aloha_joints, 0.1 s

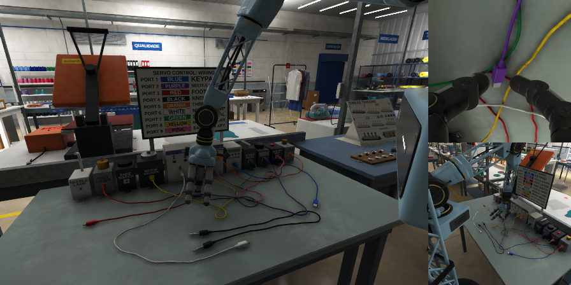R joints 31 62 24 105 -53 17 -100, 702 -96 52, 12 10 -99, -67 74 -1, 24, tips 0 -24 176, 30 124 157, 0 22 178, -30 124 157. Torso joints 714. Camera 196 412 451, 61 -73 -30, -77 -64 -1
[0.538, 1.089, 0.421, 1.831, -0.934, 0.289, -1.752, 0.15, 0.000, -0.024, 0.176, 0.030, 0.124, 0.157, 0.000, 0.022, 0.178, -0.030, 0.124, 0.157, 0.714]

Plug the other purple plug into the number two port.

[0.514, 1.100, 0.385, 1.833, -0.940, 0.255, -1.717, 0.15, 0.000, -0.025, 0.176, 0.030, 0.124, 0.158, 0.000, 0.022, 0.178, -0.030, 0.125, 0.157, 0.714]
